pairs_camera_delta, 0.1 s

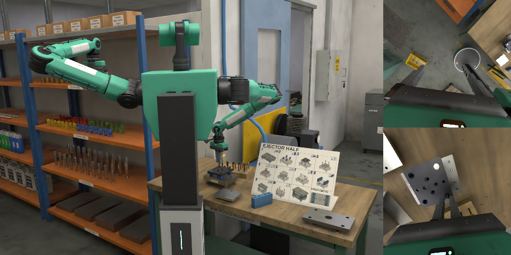R 169 205 2014, 4 98 21, -66 -13 74, 14. L -520 -238 1777, 4 98 21, 99 -2 -11, 110. Base. Camera 773, -4 -98 -22

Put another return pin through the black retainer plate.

R: position x=+0 y=+5 z=+1 grip=-14 | L: position x=+0 y=+0 z=+0 | base forward=+0 left=+0 turn_left=+0.0
